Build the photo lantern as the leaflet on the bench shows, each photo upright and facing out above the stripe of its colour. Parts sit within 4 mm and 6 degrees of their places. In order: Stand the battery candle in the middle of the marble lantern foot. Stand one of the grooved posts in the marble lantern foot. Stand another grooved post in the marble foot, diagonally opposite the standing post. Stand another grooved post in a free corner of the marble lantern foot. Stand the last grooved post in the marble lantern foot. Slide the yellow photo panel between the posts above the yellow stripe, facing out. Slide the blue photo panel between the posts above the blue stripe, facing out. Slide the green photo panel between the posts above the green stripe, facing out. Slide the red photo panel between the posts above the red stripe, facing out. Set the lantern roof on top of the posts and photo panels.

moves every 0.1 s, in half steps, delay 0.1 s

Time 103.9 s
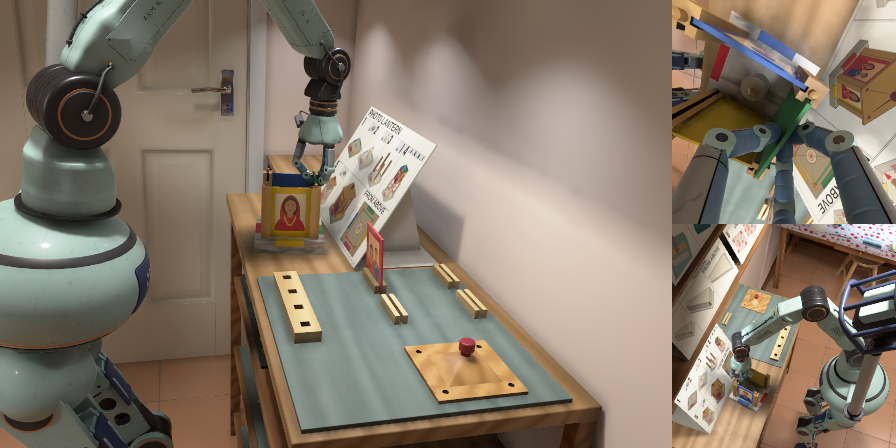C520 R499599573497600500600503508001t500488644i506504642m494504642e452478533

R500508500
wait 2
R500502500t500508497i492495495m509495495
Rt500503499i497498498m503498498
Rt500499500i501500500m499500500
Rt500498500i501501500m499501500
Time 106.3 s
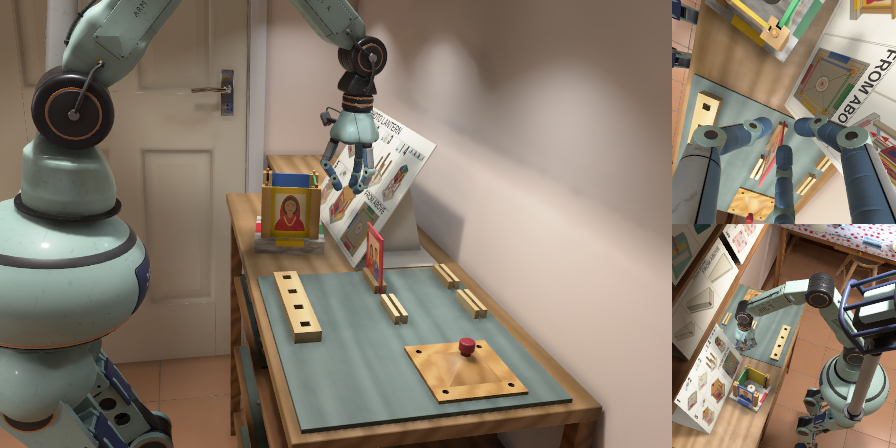C520 R519590538498600500598502519028t500477646i519511646m481511646e455474516

R547528416498492497500i502501501
R540524428499494498500
R531520440499496498500
R523514457
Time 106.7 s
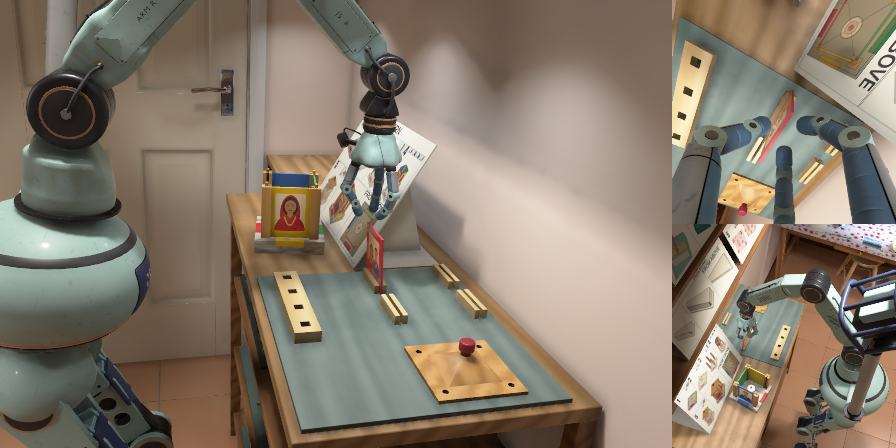C520 R527595522499600500597501524030t500477647i520512647m480512647e461478510

R515510474499498498500
R507504489
hold
hold
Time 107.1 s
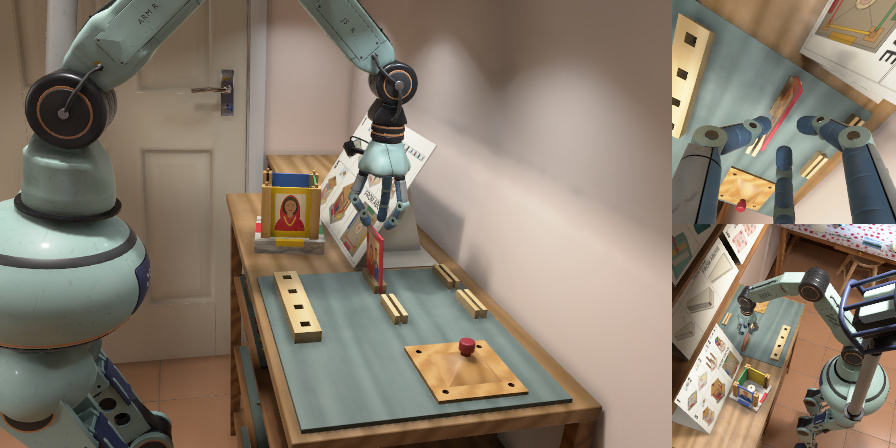C520 R529596518500600500597500525030t500477647i520512647m480512647e463479509

hold
R498506501
R498514501
R500524500
R500530500t500501500i499499500m501499500
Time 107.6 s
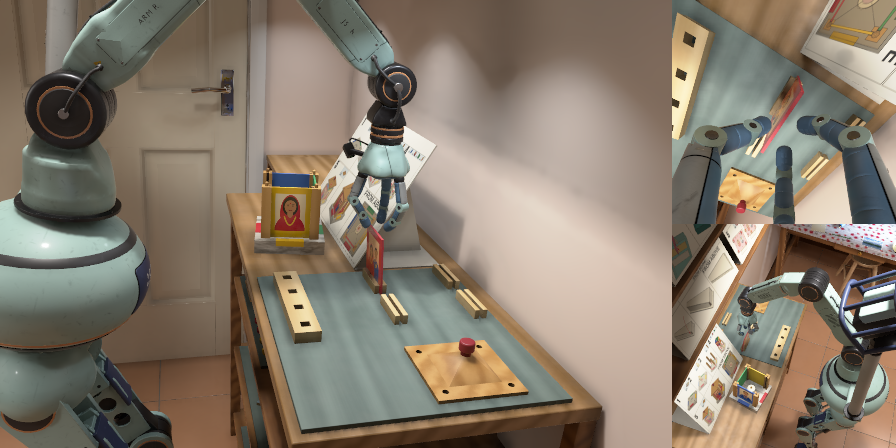C520 R529598518500600500597500524030t500477647i520512647m480512647e464480509

R500530500t500505499i494497498m506496498
R501528502t500505500i496498500m504498500
R507520503t500505499i494497498m506497498
R511512503t500501501i499499501m500500501
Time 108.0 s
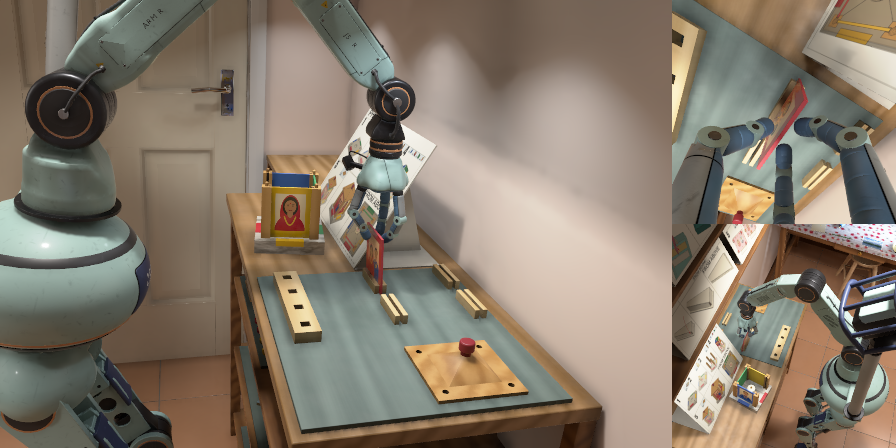C520 R529605519500600500597500524021t500481646i516510646m484509646e467484510

hold
R503502501t500499500
Rt500506500i496498500m504497500
Ri495497500
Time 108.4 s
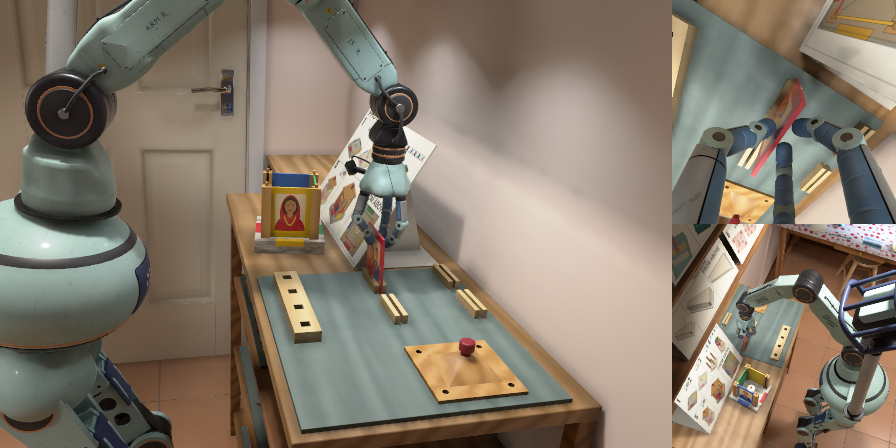C520 R531606519500600500597500524020t500482647i516509647m484509647e468484510

Ri495497500m505497500
Rt500506500i495497500m505497500
Rt500506500i495497500m505498500
Rt500501499i495497499m501499499
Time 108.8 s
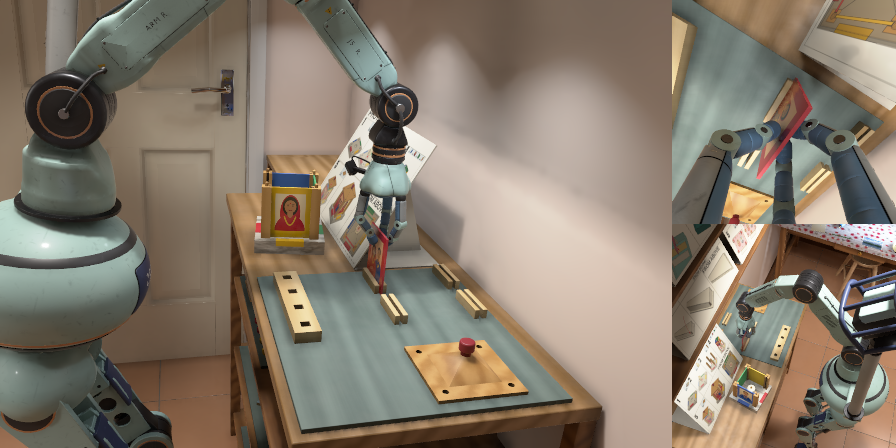C520 R531606519500600500597500524007t500489648i510506647m490506647e468484510

Ri494496499
R500500500t500507497i494495497m506495497
Rt500515494i489492493m513492493
Rt500520490i484489487m519488488
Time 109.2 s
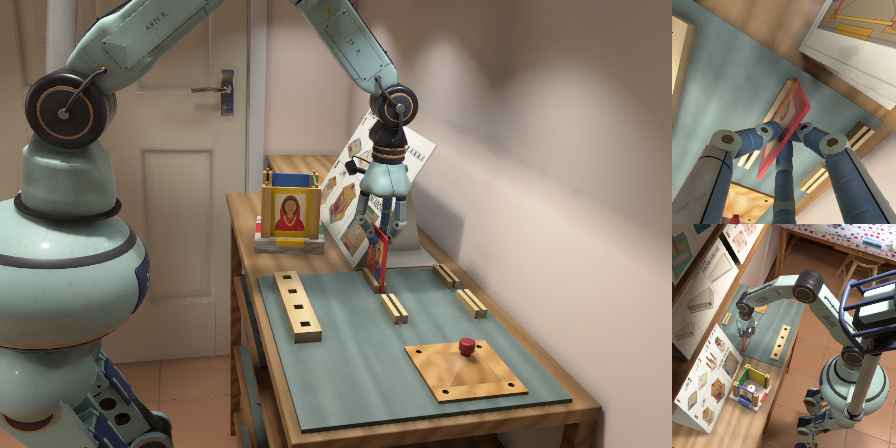C520 R531606519500600500597500524003t500489647i506505647m492505646e468484510

Rt500520489i483487486m518487487
hold
Rt500518490
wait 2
R500488500
R500472500i484486486m516487488
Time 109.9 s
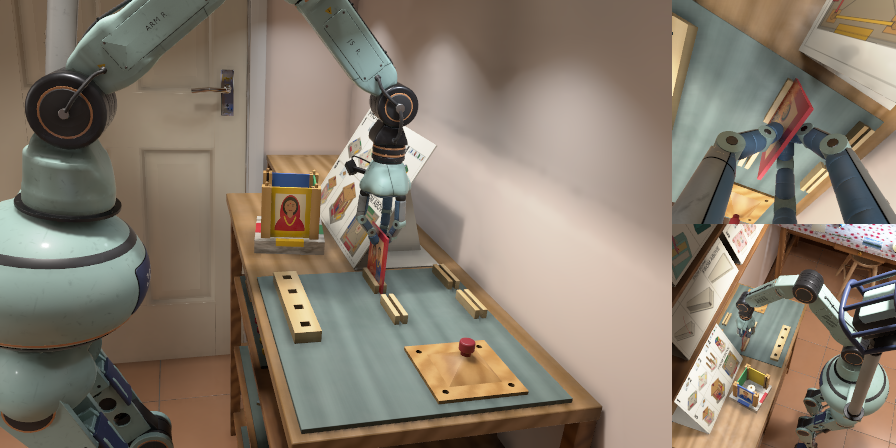C520 R531605519500600500597500524000t500491647i505505647m494505646e467484510

R495458503
R488448507500502500500
R470438519i482488486m518488487
R452434533501504502500
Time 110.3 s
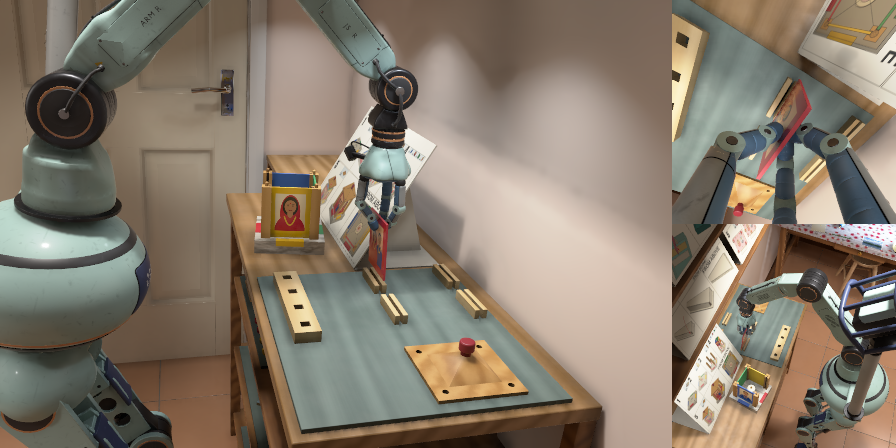C520 R529595520500600500597500524000t500491647i505505646m494505646e460477510

R440434540501506502500
R432436543499506503500
R428442543499504503500
R427446546499506503500
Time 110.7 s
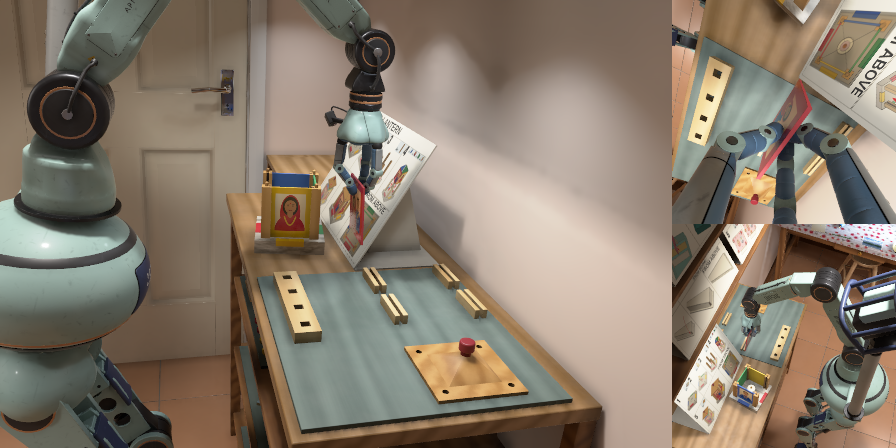C520 R515581529500600500598500520000t500491647i505505646m494505646e445467511

R425450550499506503500
R426454556501506502500
R431458563502506503500
R435464569500506504500
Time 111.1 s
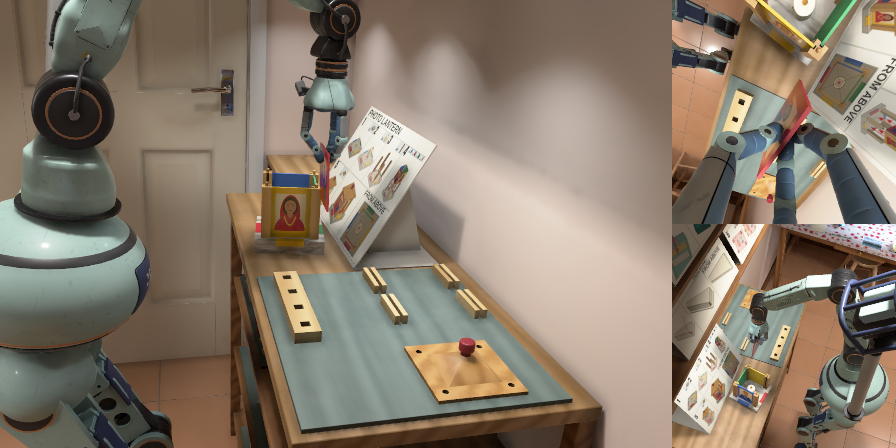C520 R499570541499600500599501516000t500491647i505505646m494505646e431461510

R436472575
R436480578501504502500
R436492578501506502500
R442502572500506504500
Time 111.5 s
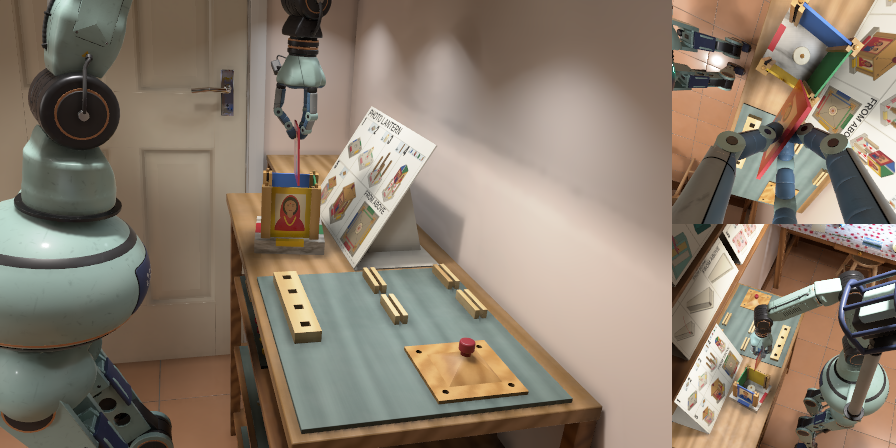C520 R485565557498600499599502512000t500491647i505505646m494505646e426459512

R450510562500506504500
R458516550501504502500
R471514533
R481510519501502502500
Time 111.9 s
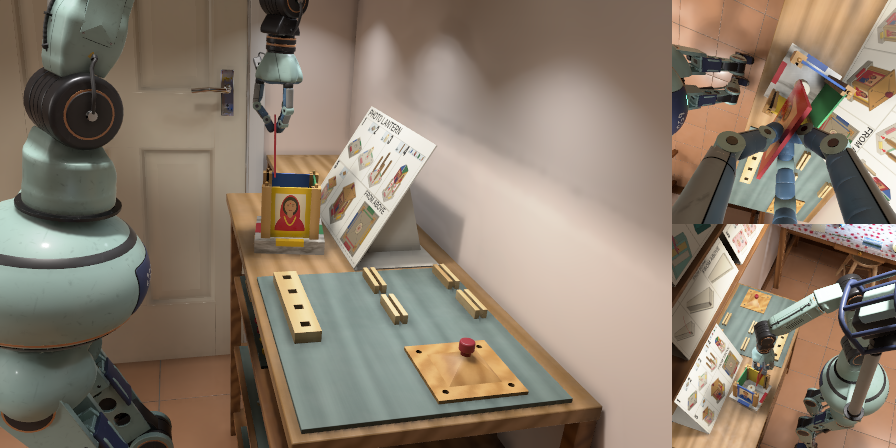C520 R474567569497600499600503509000t500491647i505505646m494505646e426460516

R492506510
R498502504
hold
hold
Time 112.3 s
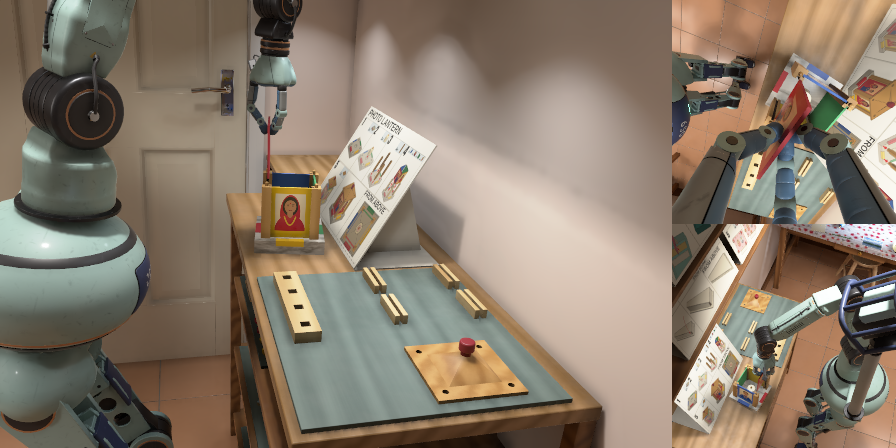C520 R473568571496600499600504508000t500491647i505505646m494505646e426460516

R497504499
R496508500
R496512500
R498514501
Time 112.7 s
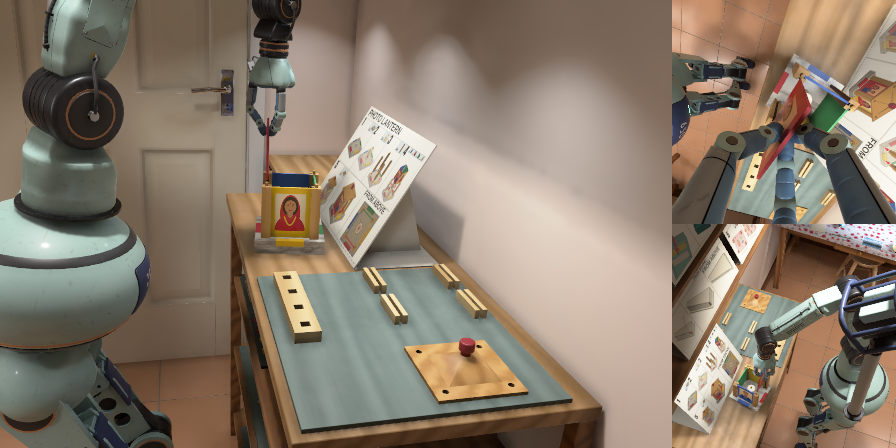C520 R472570571496600499600504508000t500491647i505505646m494505646e426460517

R500516500
R500516500
R500512500
R500508500
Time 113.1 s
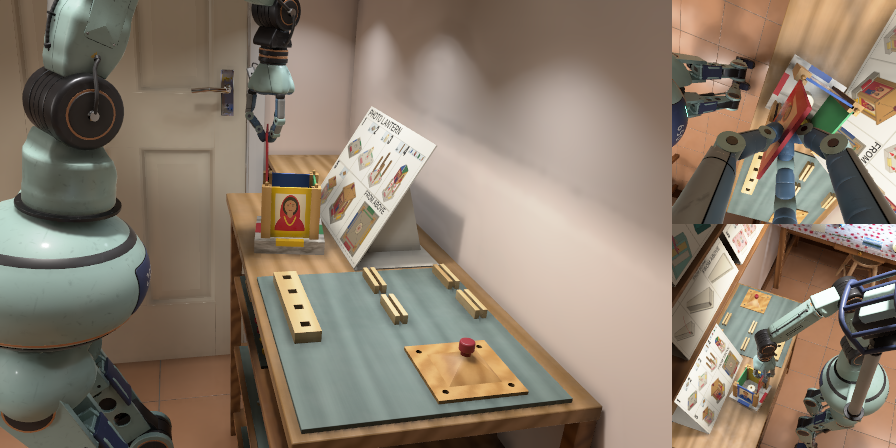C520 R472573571496600499600504508000t500491647i505505646m494505646e427461518

hold
hold
hold
R500510500
R500522500
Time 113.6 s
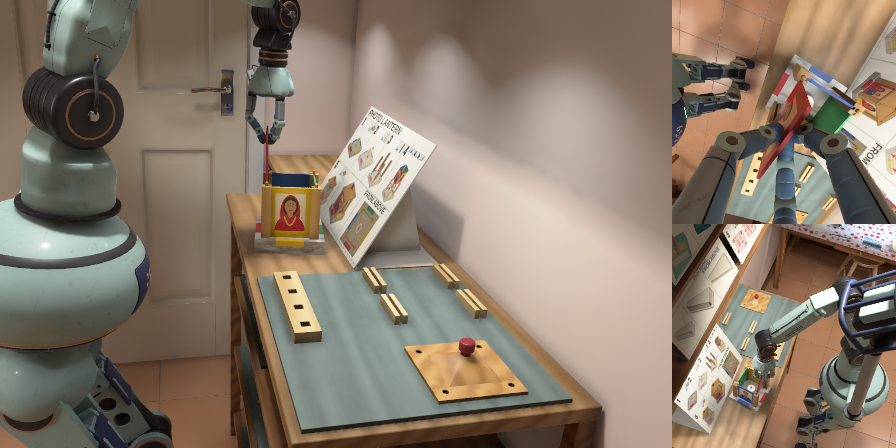C520 R472573571496600499600504508000t500491647i505505646m494505646e428461518

R501534502
R501544502
R502550499
R502554499
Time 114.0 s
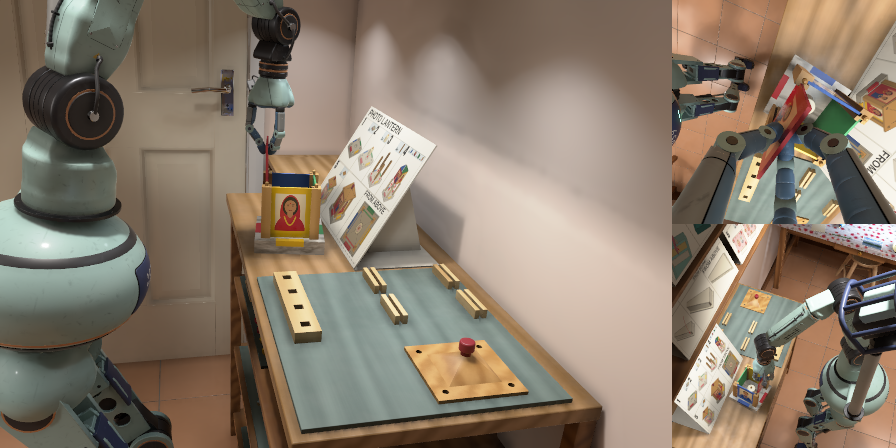C520 R472582571496600499600504508000t500491647i505505646m494505646e432464523

R500554500502500499500
R498556501
R500550500
R500544500
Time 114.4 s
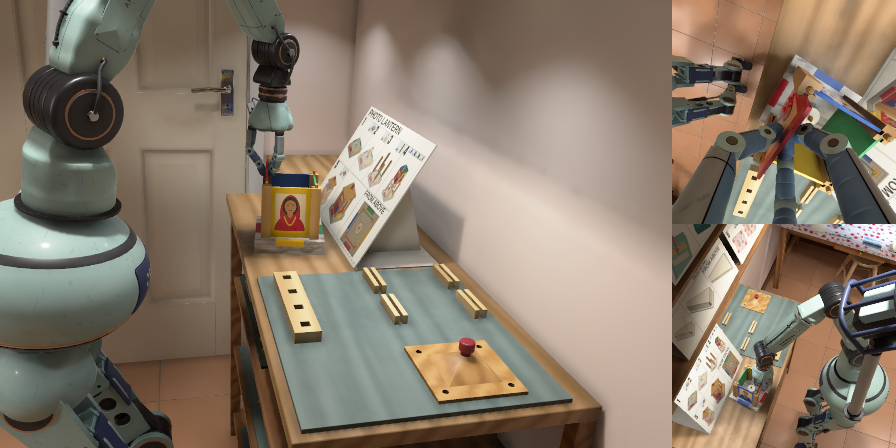C520 R472594571496600500600504508000t500491647i505505646m494505646e437468528

R500534500
R499522498
R499510498
hold
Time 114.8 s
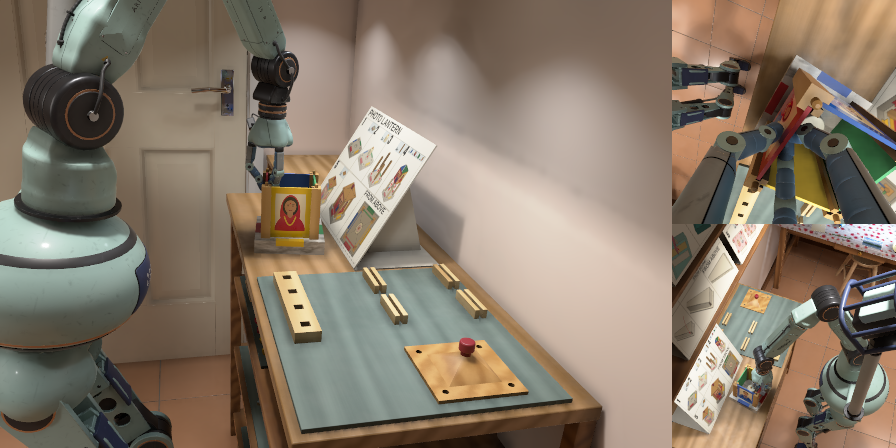C520 R472600571497600500600503508000t500491647i505505646m494505646e439470531

hold
Rt500516491i484489488m515489489
Rt500506495i494495494m506495495
Rt500495499i506501499m494501500
Rt500491499i510504500m490504501
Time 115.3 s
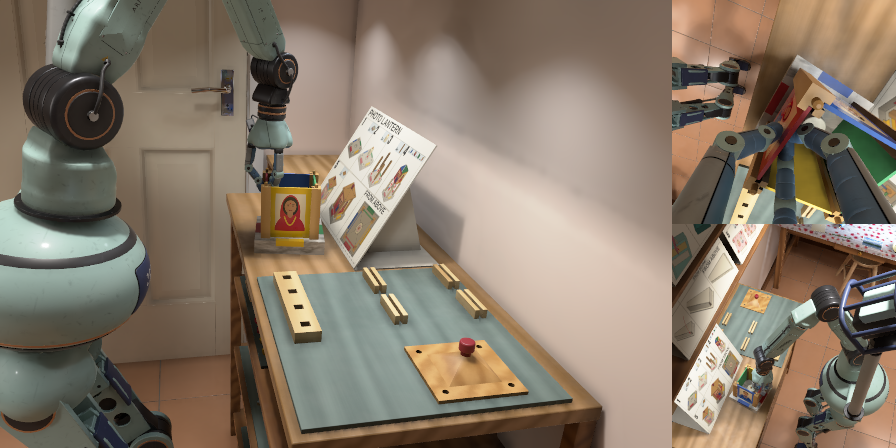C520 R472600571497600500600503508003t500489646i507505645m494505645e439470531

Rt500492500
Rm493503501
Ri503501501
Rt500500501m499500500
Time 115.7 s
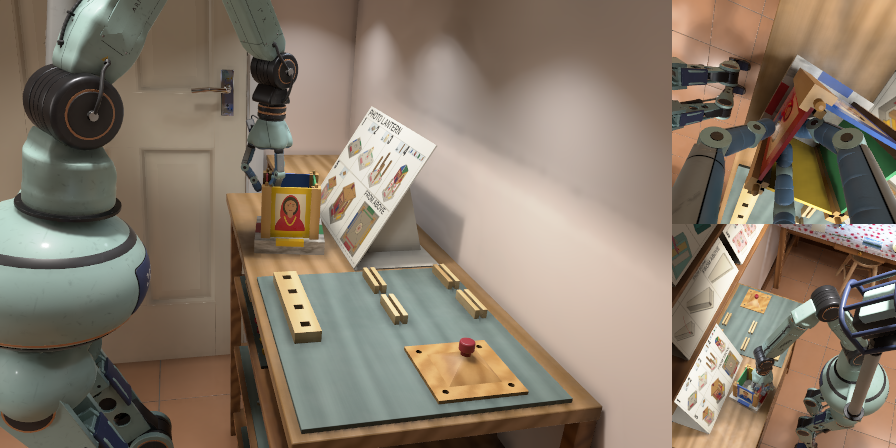C520 R472600571497600500600503508021t500481647i516509647m484509646e439470531

Rt500501500
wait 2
R500488500
R500472500
R502460499
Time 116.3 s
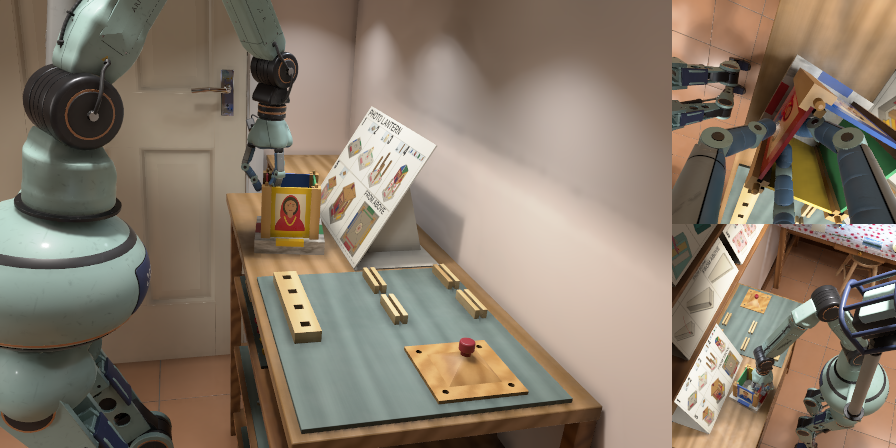C520 R472599571497600500600503508021t500482647i516509647m484509646e438469529

R504452495t500499500i501501500m499501500
R514454482
R527460464498502501500t500497500i502501500m498501500
R542472443498506501500t500498500
